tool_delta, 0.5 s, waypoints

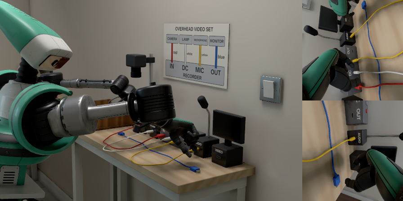R 143 435 1403, 53 76 -37, 54 4 84, 19, tips 15 23 124, 15 71 126, 7 43 74, -10 40 66, -21 39 60. L 11 407 1631, 25 87 43, -86 -1 51, 19, tips 15 -23 124, 15 -70 125, 7 -43 74, -10 -40 67, -22 -39 60. Base. Camera 1351, 0 18 98, 100 0 0

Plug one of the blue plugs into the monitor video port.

R507484529533486542501t500500500i500500500m500500500r500500500l501500500 L500500500500500500501t500501500i500499500m500500500r500500499l500500500 B500500500
